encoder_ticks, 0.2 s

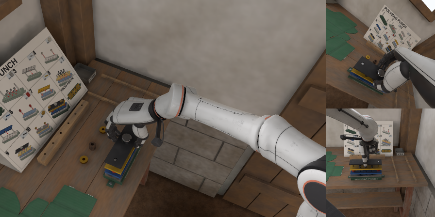R joints 78 9 112 30 36 -70, 270 -541 127, 2 -1 -100, 69 -73 2, 52, tips 21 30 177, 34 103 178, 9 104 178, -15 61 79, -31 60 72. Torso joints 460. Base. Camera 487 -39 997, -35 -52 -78, -90 42 12
2934,2149,3324,2389,2459,1256,52,21,30,177,34,103,178,9,104,178,-15,61,79,-31,60,72,460,0,0,2048

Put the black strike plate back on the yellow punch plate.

2934,2158,3333,2413,2443,1236,37,23,55,172,32,90,175,8,92,175,-14,61,79,-31,60,72,460,0,0,2048
